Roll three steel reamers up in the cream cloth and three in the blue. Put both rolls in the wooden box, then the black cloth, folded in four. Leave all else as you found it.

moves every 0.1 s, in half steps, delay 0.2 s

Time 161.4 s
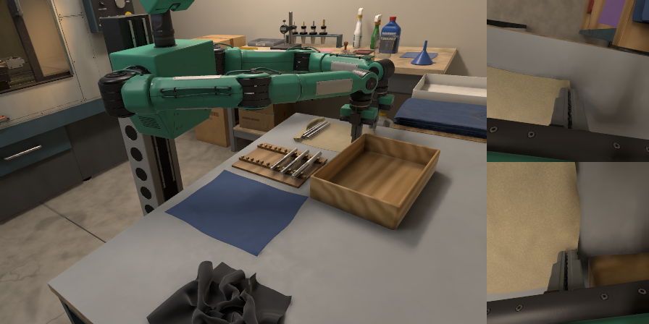C529 R591624504500600499582500442002e503564473 L617625535500600500582500442002e561572610

hold
hold
R496498499 L496498499
hold
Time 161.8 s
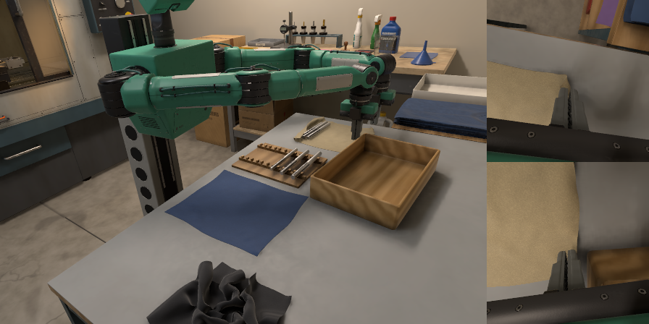C529 R591622504500600499582500442002e503562473 L618623535500600500582500442002e561571610

hold
hold
R494498499
hold
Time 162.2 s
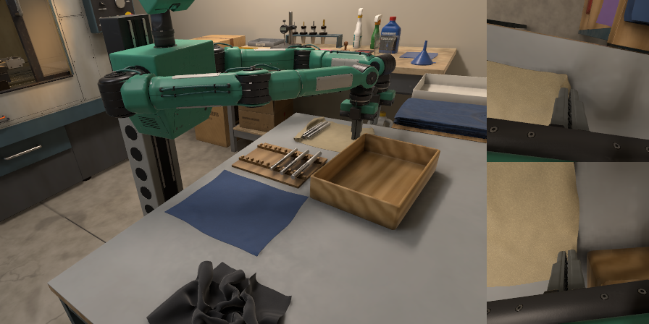C529 R591622504500600499582500442002e503562473 L618623535500600500582500442002e561571610

hold
hold
R492494500500496500500 L495494503500496498500
R486488501500492500500 L491488506500494498500
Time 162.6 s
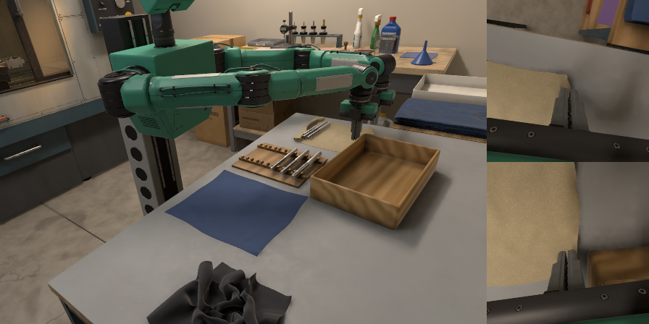C529 R591622504500600499582500442002e503562472 L618623535500600500582500442002e561571610

R478478501500488500500 L487480513500488500500
R470472503502484500500 L482472519500482500500
R464464504502480500500 L479466524500478500500
R460462505500476500505 L475464524500476500505
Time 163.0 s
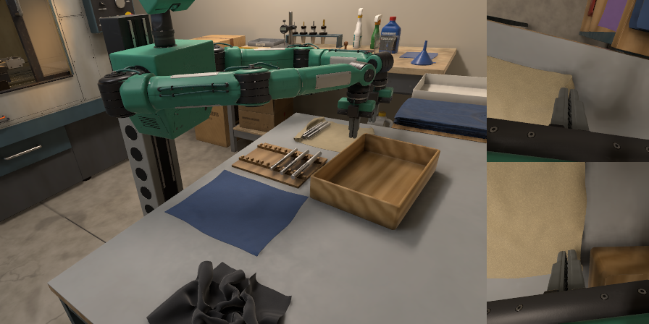C529 R587618505500600500586500450002e502559466 L616620538500600500587500450002e561570614

R460462505500474500500 L472466527500474500500
R459468508500472502505 L470470528500474500507
R457478508500470502500 L468476530500470502500
R455486511500468502507 L466484531500468502512
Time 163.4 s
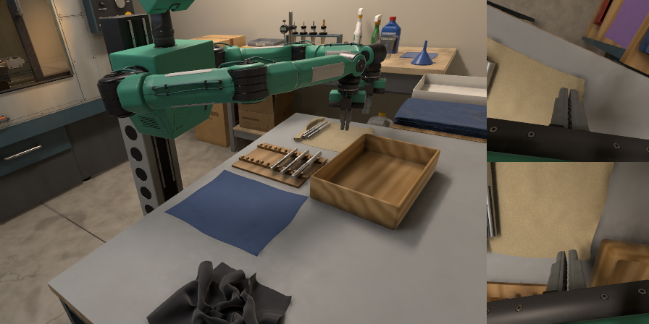C529 R579611506501600500594499467008e499554457 L610613544501600500594499467002e559569621

R456492513500468502500 L462492532500468500500
R454496515500466500505 L460496532500466500506
R454498513500466500500 L461496534500466502500e483496541
R452500513500466502506 L461496534500466502506
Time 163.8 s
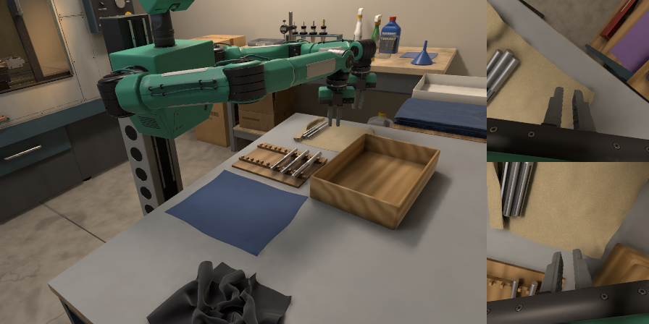C529 R570609509501600499600499491020e497552450 L603611550501600500600499491020e555569630

R452500513500466502500 L460494532500466500500
R454498515500466502506 L460496532500466500506
R454498513500464500500 L460496532500466502500
R454498515500466500505 L460496532500466502504
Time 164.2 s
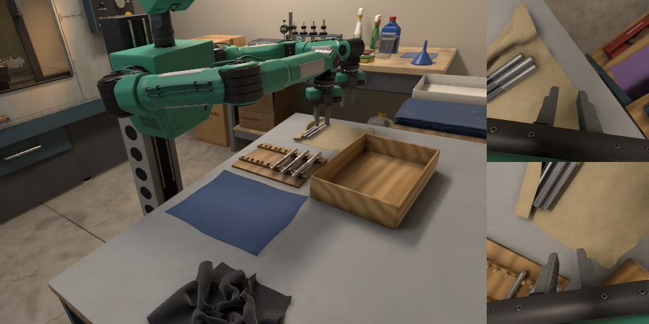C529 R561609512500600499599500517032e495552445 L595611558501600500598499517032e551568640

R456500515500466502500 L460498530500466500500
R461500516500468502500 L461500528500466500500
R467502518500470502500 L466502520500468500500
R474504521500472500500 L468502514500472500500
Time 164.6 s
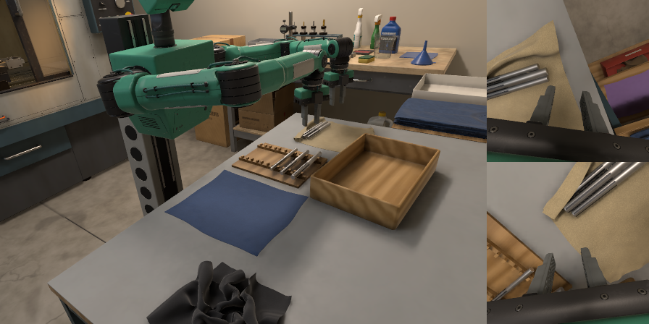C529 R551610516500600499590500544037e494552442 L586611565501600500590499545036e546568648

R479508524500472500500 L469504507500474502500
R481508523500472500500 L470506505500474502500
R483508523500474502500 L470508505500474500500
R485506522500474502500 L470508505500474500500
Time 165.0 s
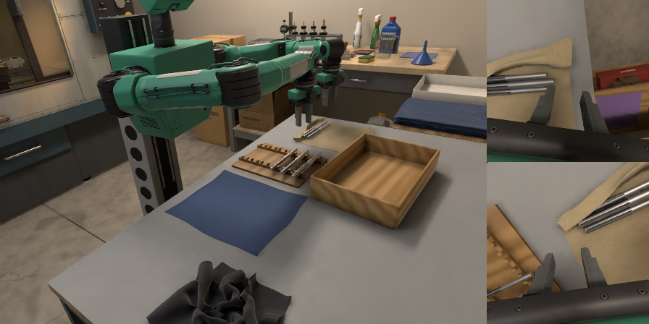C529 R547611520500600499580500560037e494553443 L580612567500600500580500560036e544569651

R485506524500474500500 L470506505498474500500
R485508524500474500500 L470506503498474500500
R484506520500476500500 L474506504500476500500e494498508
R486504518500480500500 L478506503500480500500e495496505
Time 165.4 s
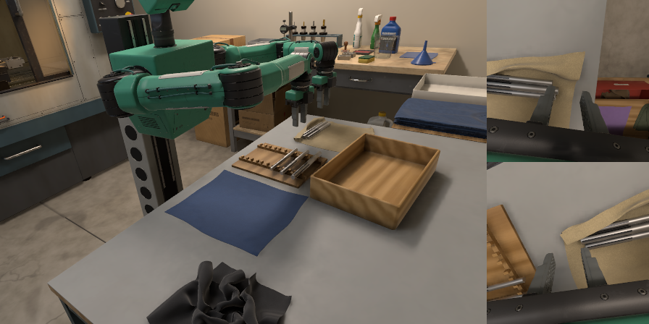C529 R545613526500600499567501574037e496554446 L574614568500600500567500574036e541569655

R490504511500486500500 L482502502500486500500e497498503
R493502506500492500500 L488500501500492500500e499498502
R495500503502496500500 L494500499500496500500
hold
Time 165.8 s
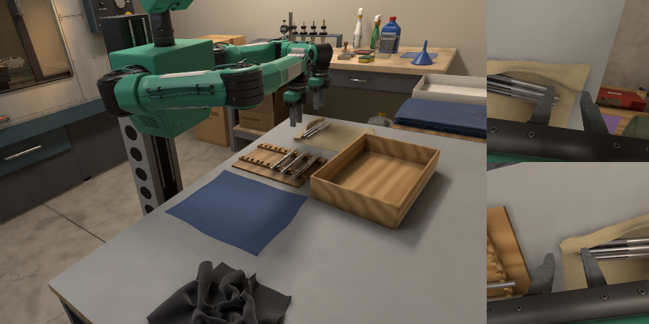C529 R543614529500600499558501582037e496555447 L571616569500600500558500582036e540568656

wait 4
R500498500
hold
hold
hold
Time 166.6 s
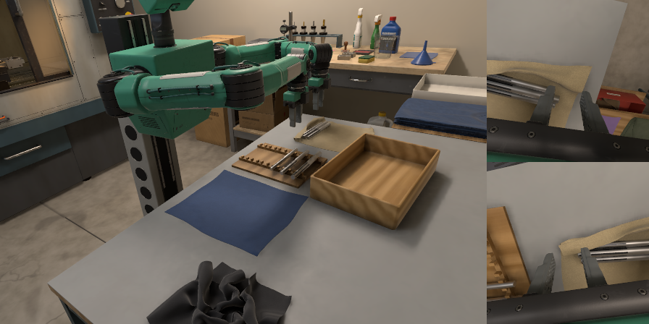C529 R543614529500600500558500582037e496555447 L571616569500600500558500582036e540568656

R499502496
R503504493500500500491
R508508490
R511514487500500500491
R513516485
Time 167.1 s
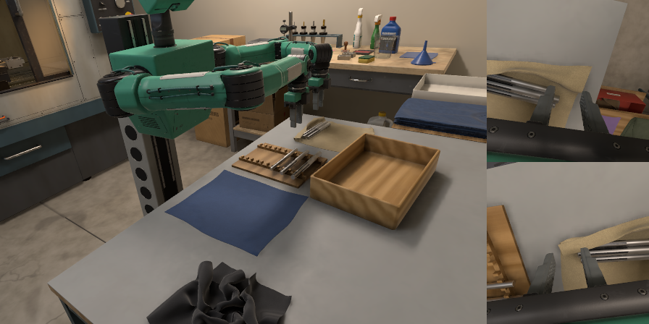C529 R544616528500600500558500582028e496556447 L571616569500600500558500582036e540568656

R514516482500500498492
R516516482
R514518482500500500496
R513518485
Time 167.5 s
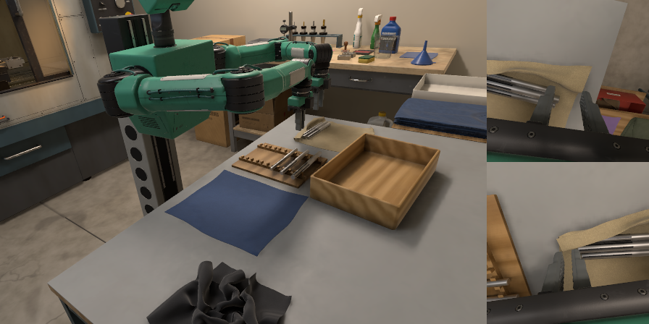C529 R547619525500600500558500582011e496558446 L571616569500600500558500582036e540568656

R511516487
R506514490
R503516495
R500516498
